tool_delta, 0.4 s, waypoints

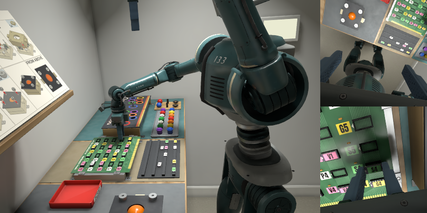R -223 562 1191, -1 100 -1, 8 1 100, 31. L -74 44 827, 0 100 0, -7 0 100, 110. Base. Camera 1482, -2 34 94, 100 7 0

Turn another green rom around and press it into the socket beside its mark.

R499501518500500499484
